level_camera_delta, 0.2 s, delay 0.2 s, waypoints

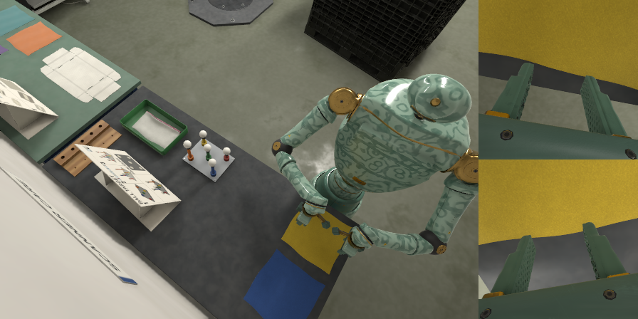R 331 1153 329, 1 100 2, -58 2 -81, 50. L 494 1152 207, 0 100 0, 59 0 81, 50. Base. Camera 1227, 3 88 47, 100 -4 0

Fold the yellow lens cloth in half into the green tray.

R498554502499500501500 L497556501499500501499 B500500500
